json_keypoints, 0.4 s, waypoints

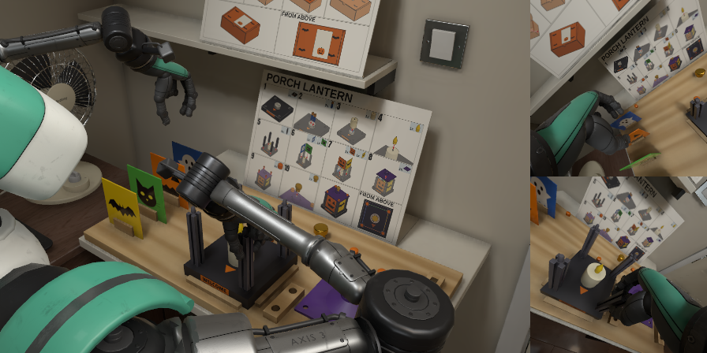R 445 -52 973, 0 1 -100, 100 -6 0, 15, tips 15 31 124, 24 61 125, 7 62 125, -10 42 56, -22 41 51. L 574 228 1106, 0 1 -100, -100 2 0, 40, tips 15 -19 124, 24 -74 125, 7 -74 125, -10 -41 66, -21 -39 59. Base. Camera -119 -508 1556, 69 51 -52, 59 -81 0
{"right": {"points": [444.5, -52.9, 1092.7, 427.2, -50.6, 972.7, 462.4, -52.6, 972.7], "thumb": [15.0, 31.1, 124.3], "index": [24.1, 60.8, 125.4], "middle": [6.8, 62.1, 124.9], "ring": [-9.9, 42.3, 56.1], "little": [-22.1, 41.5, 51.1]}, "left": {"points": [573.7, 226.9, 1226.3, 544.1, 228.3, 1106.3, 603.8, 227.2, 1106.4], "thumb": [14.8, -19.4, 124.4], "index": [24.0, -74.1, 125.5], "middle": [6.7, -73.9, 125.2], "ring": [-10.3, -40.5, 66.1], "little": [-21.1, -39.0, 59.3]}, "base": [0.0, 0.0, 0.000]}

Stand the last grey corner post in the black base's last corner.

{"right": {"points": [444.8, -52.8, 1085.0, 435.0, -50.9, 964.9, 455.3, -52.1, 965.0], "thumb": [15.9, 43.5, 120.4], "index": [22.9, 53.8, 123.3], "middle": [6.4, 57.1, 123.0], "ring": [-10.1, 41.7, 56.2], "little": [-21.5, 40.7, 51.9]}, "left": {"points": [573.7, 227.0, 1226.3, 544.1, 228.4, 1106.2, 604.0, 227.2, 1106.3], "thumb": [14.9, -18.8, 124.3], "index": [24.0, -74.8, 125.4], "middle": [6.7, -74.0, 125.2], "ring": [-10.3, -40.6, 66.2], "little": [-20.7, -39.0, 59.2]}, "base": [0.0, 0.1, 0.000]}
